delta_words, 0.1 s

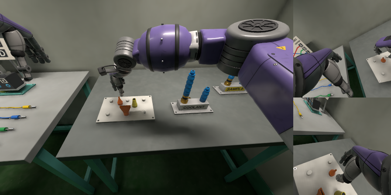R -129 303 414, 0 100 0, -54 0 84, 37, tips 15 21 124, 24 73 125, 6 73 126, -10 40 66. L -316 134 301, 0 100 0, 30 0 -95, 96, tips 15 12 123, 21 -106 124, 4 -106 125, -13 -107 122. Camera 396, 0 64 77, 100 0 0

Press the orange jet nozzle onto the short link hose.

R left 5 down 10 cw 1 open 1t500500500i500500500r500500500 L right 0
